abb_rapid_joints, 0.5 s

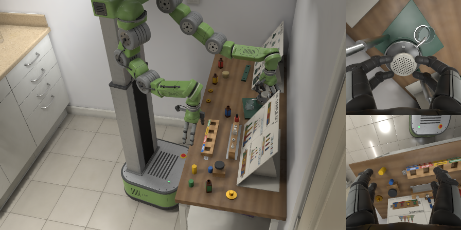R joints 20 -30 75 70 117 152 6, 413 -320 171, 0 0 -100, 0 100 0, 126, tips 18 -74 147, 18 74 147, -18 74 147, -18 -74 147. L joints -4 49 -3 49 141 117 119, 659 158 105, -1 0 -100, -90 43 1, 41, tips 19 29 131, 18 -28 131, -18 -27 131, -18 28 131. Torso joints 805. Base. Camera 875 -1453 1350, -34 67 -66, 91 40 -6
T_ROB_R: MoveAbsJ [20.3,-30.2,74.7,69.8,116.8,151.7,6.4], vmax, fine, tool0;
T_ROB_R: g_MoveTo 126.1;
T_ROB_R: Set_thumb [18.4,-73.8,146.7];
T_ROB_R: Set_index [18.4,73.7,146.7];
T_ROB_R: Set_middle [-18.4,73.7,146.7];
T_ROB_R: Set_ring [-18.4,-73.7,146.7];
T_ROB_L: MoveAbsJ [-4.0,48.5,-2.6,48.6,140.8,116.6,119.3], vmax, fine, tool0;
T_ROB_L: g_MoveTo 41.2;
T_ROB_L: Set_thumb [18.9,29.0,130.6];
T_ROB_L: Set_index [18.4,-28.2,131.0];
T_ROB_L: Set_middle [-18.4,-27.2,130.7];
T_ROB_L: Set_ring [-18.4,27.9,131.2];
Set_torso [805.5];
Set_base [0.0,0.0,0.0];

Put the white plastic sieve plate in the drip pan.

T_ROB_L: MoveAbsJ [-3.9,48.7,-3.7,47.6,142.9,112.9,121.2], vmax, fine, tool0;
T_ROB_L: g_MoveTo 26.7;
T_ROB_L: Set_thumb [17.9,26.0,129.6];
T_ROB_L: Set_index [18.4,-23.1,130.0];
T_ROB_L: Set_middle [-18.4,-22.2,128.7];
T_ROB_L: Set_ring [-18.4,23.9,130.2];
Set_base [0.1,-0.1,0.0];
